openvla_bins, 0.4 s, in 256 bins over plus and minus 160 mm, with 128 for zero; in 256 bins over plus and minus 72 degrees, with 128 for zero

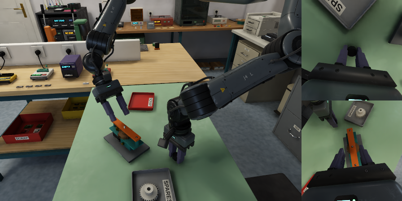R -114 52 676, 44 90 2, -74 37 -56, 46. L 92 196 656, 1 84 54, -64 -41 65, 28. Base. Camera 1401, -1 -84 -54

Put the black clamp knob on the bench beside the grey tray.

133 144 131 128 127 128 124 128 128 128 128 128 128 124 128 128 128
